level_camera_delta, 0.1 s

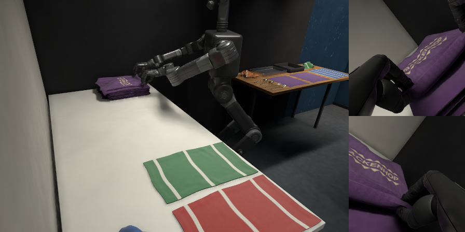R -303 547 1815, -52 84 -15, -81 -54 -23, 2, tips 19 31 124, 22 49 125, 2 47 126, -12 47 122, -28 49 109. L -215 548 1644, -54 84 -5, 83 54 8, 4, tips 9 -30 124, 22 -49 125, 3 -50 127, -12 -48 122, -27 -49 110. Base. Camera 1442, 1 45 89, 100 -2 0

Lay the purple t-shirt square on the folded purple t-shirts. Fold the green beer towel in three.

R502502502500500500498t500535484i496479490m503491495r500500500 L503500501500500500496t510465485i497521490m502513493r500501499
